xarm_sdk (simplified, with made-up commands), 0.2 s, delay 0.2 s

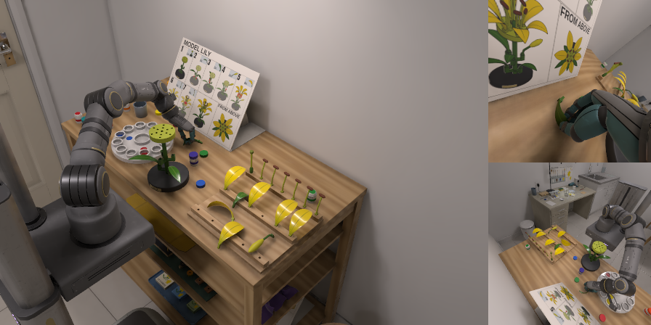R 544 220 19, 1 6 -100, 30 -95 -6, 0, tips 13 34 103, 17 47 104, 3 44 99. Base. Camera -244 -874 1022, 54 54 -64, 71 -70 0
arm.set_servo_cartesian([544.1, 219.7, 18.8, -176.8, -1.7, 17.2])
arm.set_gripper_position(0)
arm.move_thumb(13.5, 34.3, 102.5)
arm.move_index(17.5, 47.3, 103.8)
arm.move_middle(3.1, 44.4, 99.3)
base.move(0.0, 0.0, 0.0)

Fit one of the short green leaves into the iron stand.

arm.set_servo_cartesian([543.9, 219.4, 52.7, -176.8, -1.7, 17.2])
arm.move_thumb(13.9, 46.3, 97.5)
arm.move_index(17.3, 41.4, 101.4)
arm.move_middle(3.7, 40.0, 96.8)
base.move(0.0, 0.2, 0.0)
